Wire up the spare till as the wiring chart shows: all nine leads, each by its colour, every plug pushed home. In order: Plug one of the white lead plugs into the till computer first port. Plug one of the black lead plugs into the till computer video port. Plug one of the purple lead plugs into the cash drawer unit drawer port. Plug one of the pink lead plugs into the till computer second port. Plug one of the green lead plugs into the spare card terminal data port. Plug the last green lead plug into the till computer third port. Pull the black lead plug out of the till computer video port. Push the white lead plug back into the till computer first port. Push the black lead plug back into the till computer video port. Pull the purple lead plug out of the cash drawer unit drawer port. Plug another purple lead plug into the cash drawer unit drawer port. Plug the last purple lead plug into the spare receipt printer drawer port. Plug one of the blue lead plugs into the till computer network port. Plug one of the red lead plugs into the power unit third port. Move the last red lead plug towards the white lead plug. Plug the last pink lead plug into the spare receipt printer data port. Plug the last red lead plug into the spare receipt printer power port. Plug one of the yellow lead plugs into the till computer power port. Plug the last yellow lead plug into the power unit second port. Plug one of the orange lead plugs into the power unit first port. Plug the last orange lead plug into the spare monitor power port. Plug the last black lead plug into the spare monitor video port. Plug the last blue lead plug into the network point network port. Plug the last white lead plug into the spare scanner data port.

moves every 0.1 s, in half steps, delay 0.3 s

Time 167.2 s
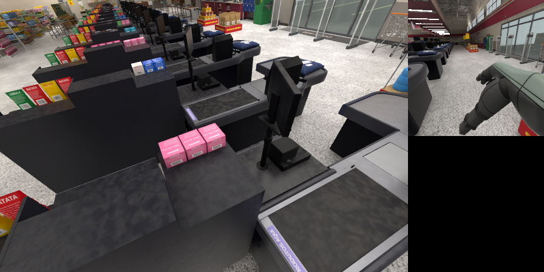C542 R999755876438574527516478596115t519487648i527625649m505626650r484626645e999792787

B554500500
B551500500
B549500500
B546500500
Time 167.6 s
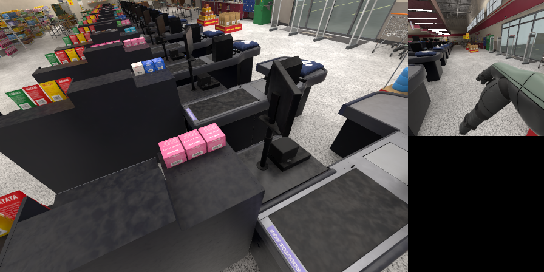C542 R999755900438574528516478596115t519487648i527625649m505626650r484626645e999792810

B543500500
B540500500
B536500500
B532500500
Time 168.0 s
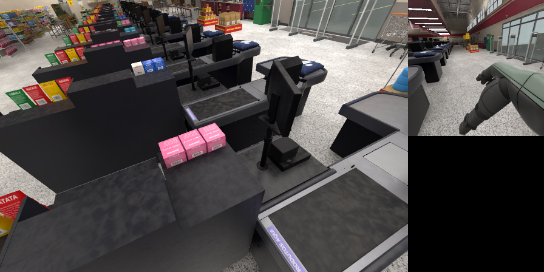C542 R999755920438574528516478596115t519487648i527625649m505626650r484626645e999792830

B529500500
B526500500
B522500500
B517500500
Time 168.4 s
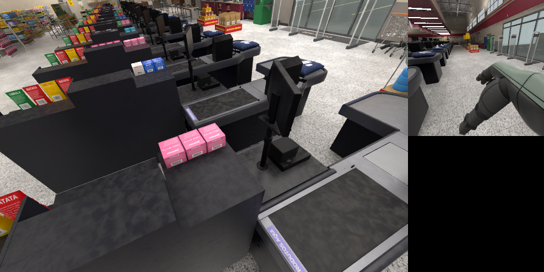C542 R999755935438574528516478596115t519487648i527625649m505626650r484626645e999792845

B513500500
B509500500
B505500500
B502500499
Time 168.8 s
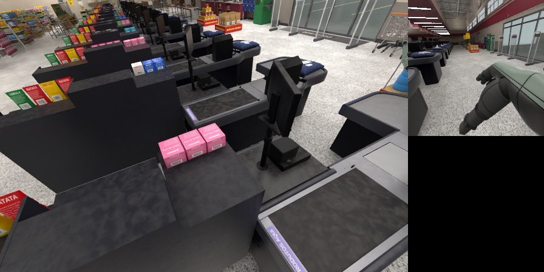C542 R999755944438574527516478596115t519487648i527625649m505626650r484626645e999792854

B503500499
B507500500
B512500500
B516500500
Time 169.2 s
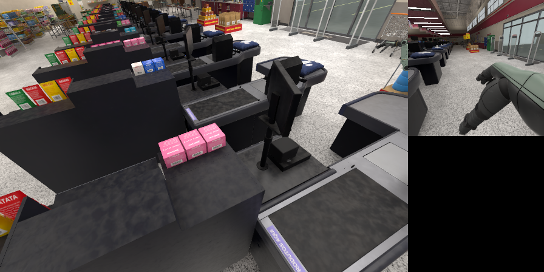C542 R999755946438574528516478596115t519487648i527625649m505626650r484626645e999792856

B520500500
B524500500
B528500499
B531500499
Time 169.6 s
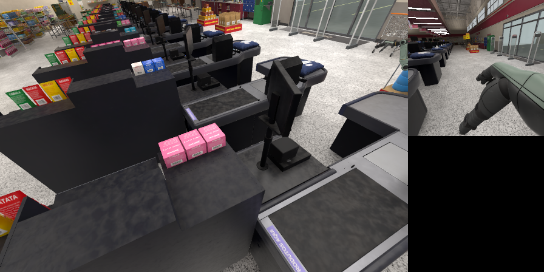C542 R999755950438574528517478596115t519487648i527625649m505626650r484626645e999792861

B535500499
B539500499
B543500499
B546500499
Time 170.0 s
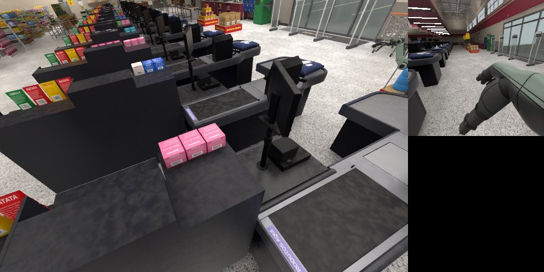C542 R999755961438574528517478596115t519487648i527625649m505626650r484626645e999792872

B548500499
B551500499
B554500499
B556500499
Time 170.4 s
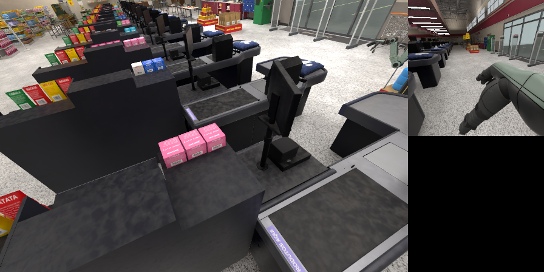C542 R999755978438574528517478596115t519487648i527625649m505626650r484626645e999792889

B558500499
B560500499
B562500499
B563500498
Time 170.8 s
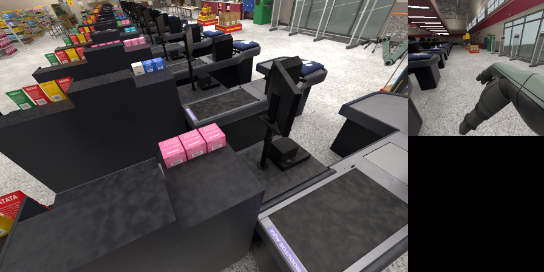C542 R999755999438574528517478596115t519487648i527625649m505626650r484626645e999792910

B564500498
B565500498
B566500499
B565500499
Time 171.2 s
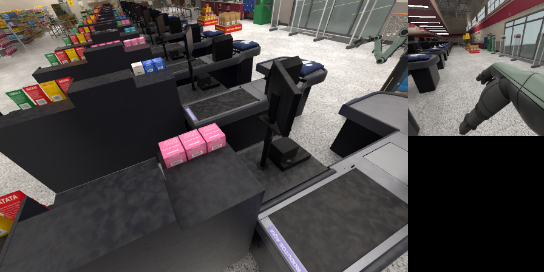C542 R999755999439574528517478596115t519487648i527625649m505626650r484626645e999792935

B565500499
B566500498
B565500498
B564500499
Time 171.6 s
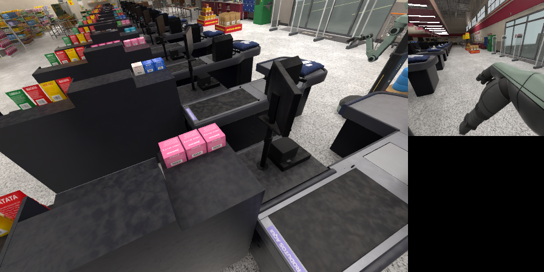C542 R999755999439574529518478596115t519487648i527625649m505626650r484626645e999792962

B563500499
B561500499
B559500499
B558500499
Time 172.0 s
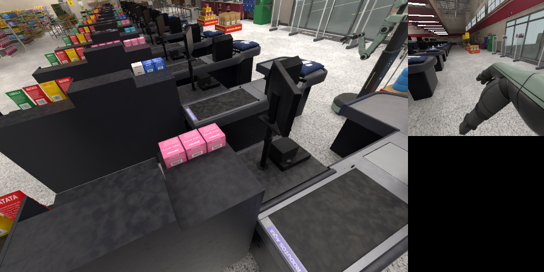C542 R999755999439574529518478596115t519487648i527625649m505626650r484626645e999792988

B556500498
B553500498
B550500499
B548500499
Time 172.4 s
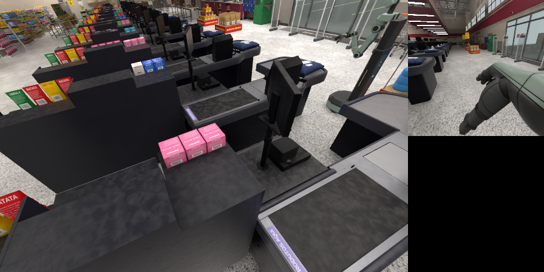C542 R999755999439574529519478596115t519487648i527625649m505626650r484626645e999792999

B545500499
B542500499
B539500499
B535500499
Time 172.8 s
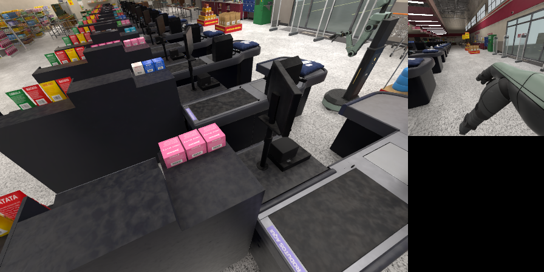C542 R999755999439574529519478596115t519487648i527625649m505626650r484626645e999792999

B531500500
B527500500
B523500500
B519500499
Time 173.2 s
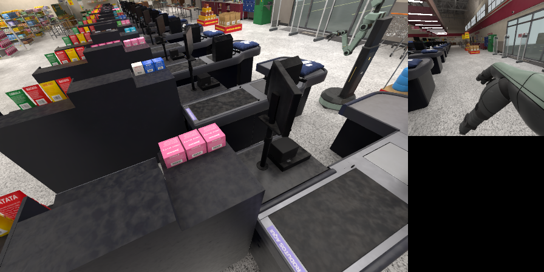C542 R999755999439574529519478596115t519487648i527625649m505626650r484626645e999792999

B515500500
B511500500
B507500500
hold
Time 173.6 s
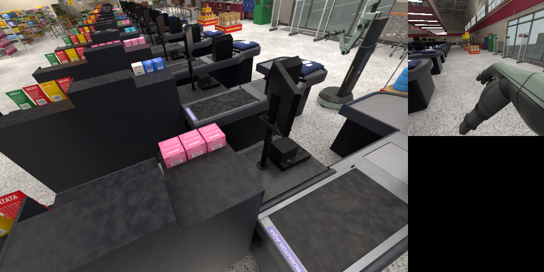C542 R999755999439574529519478596115t519487648i527625649m505626650r484626645e999792999

B503500500
B508500500
B514500500
B520500500
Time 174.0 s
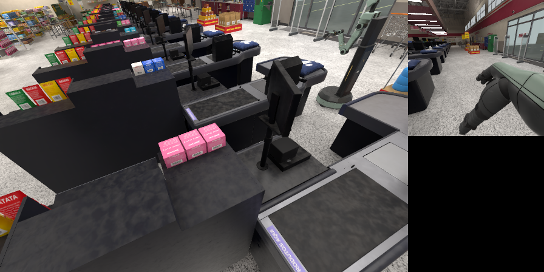C542 R999755999439574530519478596115t519487648i527625649m505626650r484626645e999792999

B525500499
B531500499
B536500498
B540500498
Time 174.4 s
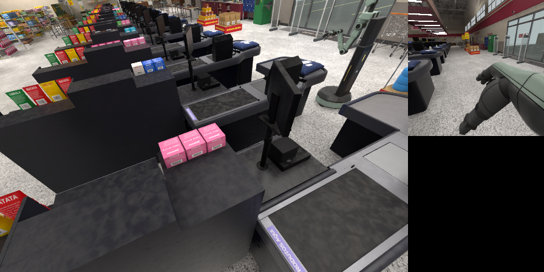C542 R999755999439574530519478595115t519487648i527625649m505626650r484626645e999792999

B545500498
B549500498
B553500498
B556500498
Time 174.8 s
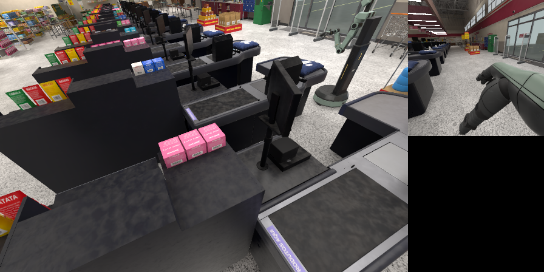C542 R999755999439574530520478595115t519487648i527625649m505626650r484626645e999792999

B558500499
B560500498
B562500498
B563500498
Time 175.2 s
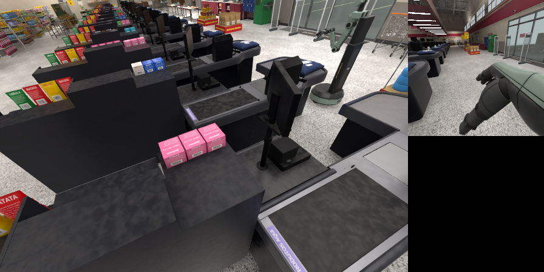C542 R999755999439574530520478595115t519487648i527625649m505626650r484626645e999792999

B564500498
B564500498
B563500498
B562500498
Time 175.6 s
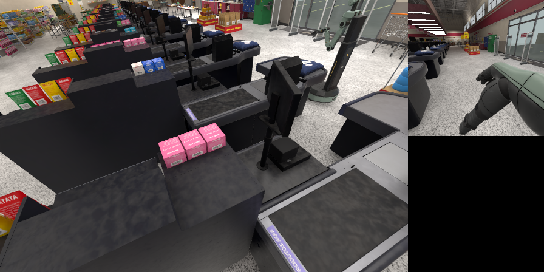C542 R999755999440574530521478595115t519487648i527625649m505626650r484626645e999792999

B560500498
B558499498
B556499498
B553500500
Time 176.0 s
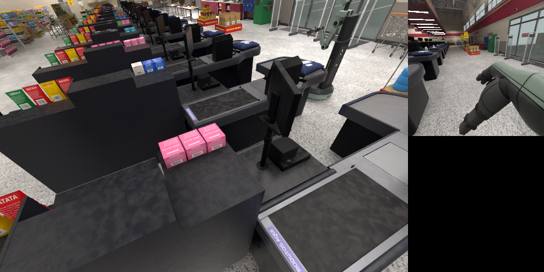C542 R999755999440574531521478595115t519487648i527625649m505626650r484626645e999792999

B549500500
B544500499
B540500499
B535500499
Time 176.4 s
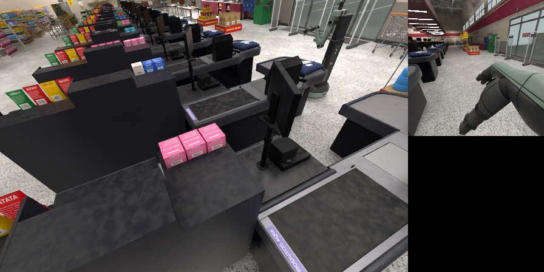C542 R996755999440574531522478595115t519487648i527625649m505626650r484626645e999792999

B530500499
B525500499
B520500499
B514500499
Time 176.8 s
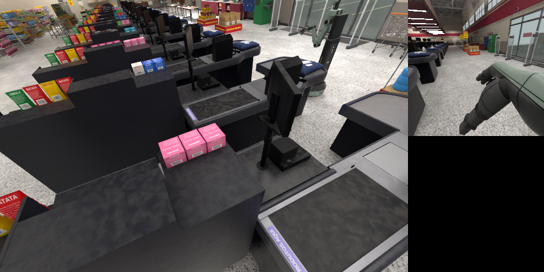C542 R989755999440574531522478595115t519487648i527625649m505626650r484626645e999792999

B508500500
hold
hold
hold
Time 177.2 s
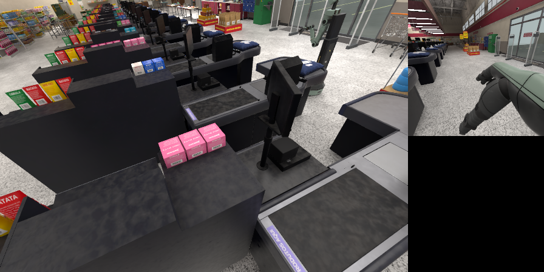C542 R986755999440574531522478595115t519487648i527625649m505626650r484626645e999792999

hold
hold
hold
B502500500
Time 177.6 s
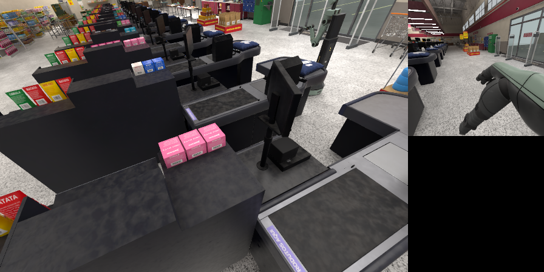C542 R986755999440574532522478595115t519487648i527625649m505626650r484626645e999792999

B505500500
B508500500
B512500500
B515500500
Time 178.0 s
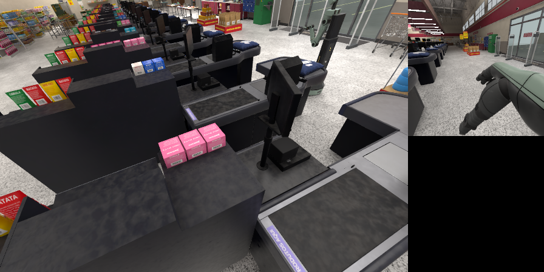C542 R986755999440574532522478595115t519487648i527625649m505626650r484626645e999792999

B517500500
B520500500
B524500500
B527500500
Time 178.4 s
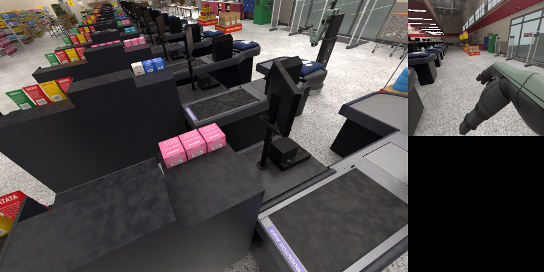C542 R984755999440574532522478595115t519487648i527625649m505626650r484626645e999792999

B529500500
B532500500
B535500501
B537500501
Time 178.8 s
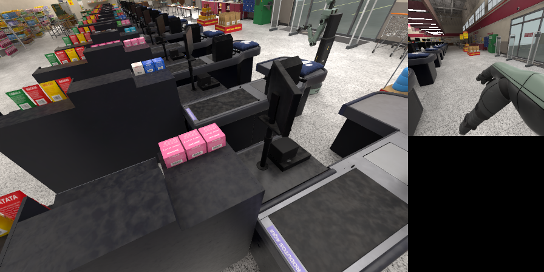C542 R980755999440574532522478595115t519487648i527625649m505626650r484626645e999792999

B540500500
B543500500
B545500500
B547500501
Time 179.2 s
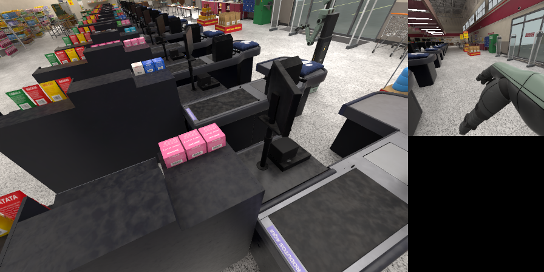C542 R974755999440574531522478595115t519487648i527625649m505626650r484626645e999792999

B549500501
B551500500
B553500500
B555500501
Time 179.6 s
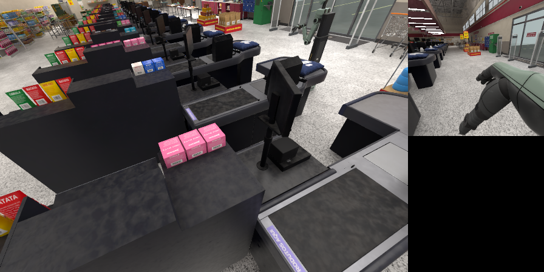C542 R966755999440574531522478595115t519487648i527625649m505626650r484626645e999792999

B557500501
B559500500
B560500500
B561500501
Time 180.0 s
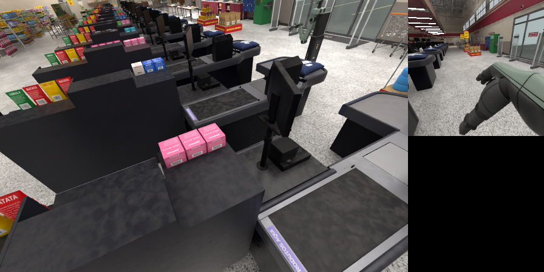C542 R957755999440574531522478595115t519487648i527625649m505626650r484626645e999792999

B562500501
B563500500
B565500500
B566500501
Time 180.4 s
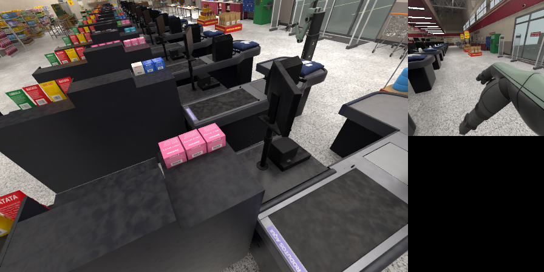C542 R946755999440574531522478595115t519487648i527625649m505626650r484626645e996792999

B566500501
B566500501
B567500500
B567500500
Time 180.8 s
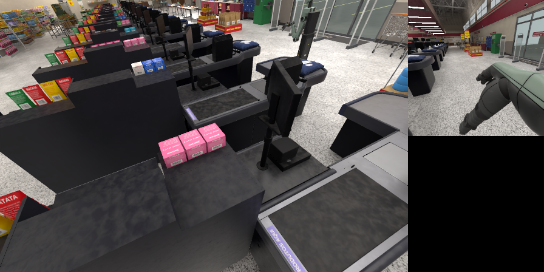C542 R934755999440574531522478595115t519487648i527625649m505626650r484626645e985792999

B567500501
B566500501
B566500500
B566500500
